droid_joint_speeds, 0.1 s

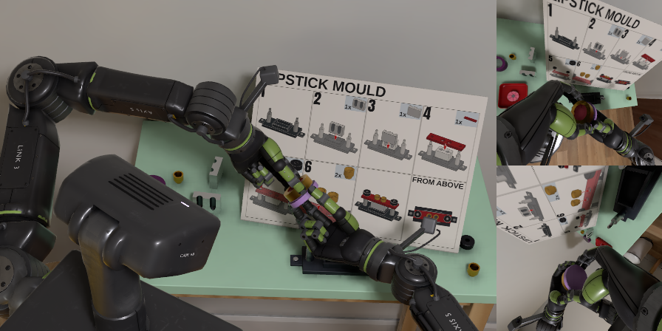R joints 71 66 -77 117 -10 29 -100, 431 -72 201, 4 82 58, 25 55 -80, 50, tips 15 13 124, 25 78 125, 7 78 125, -10 43 56, -22 42 51. L joints 115 28 -87 109 -84 72 -36, 434 -51 218, -2 -80 -59, -65 -44 62, 45, tips 15 -16 124, 24 -75 125, 6 -76 125, -9 -41 58, -21 -40 53. Torso joints 316. Base. Camera -402 -402 1152, 63 33 -70, 48 -88 2

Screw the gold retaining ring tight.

[0.00, 0.00, 0.00, 0.00, 0.00, 0.01, 0.00, 0.64, 0.000, 0.000, 0.000, 0.000, 0.000, 0.000, 0.000, 0.000, 0.000, 0.000, 0.000, 0.000, 0.000, 0.000, 0.000, -0.32, 0.48, -0.07, 0.70, -1.50, -0.99, -1.08, 0.69, 0.000, 0.000, 0.000, 0.000, 0.000, 0.000, 0.000, 0.000, 0.000, -0.004, -0.008, -0.010, 0.000, 0.000, 0.000, 0.000, 0.000, 0.000, 0.00]
